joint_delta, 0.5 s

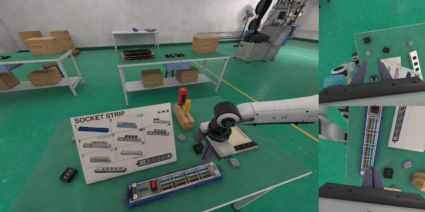R joints 103 64 -120 126 -97 72 -29, 357 -273 902, 1 -1 -100, 100 1 1, 5. L joints 116 75 -92 119 108 -107 -43, 349 340 1107, 0 0 -100, 100 1 0, 40. Torso joints 406. Base. Camera 154 -21 1388, 77 -19 -61, -24 -97 0

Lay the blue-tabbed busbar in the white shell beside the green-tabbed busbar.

R437448479491435442566495 L499501500501499501499500 B500500500
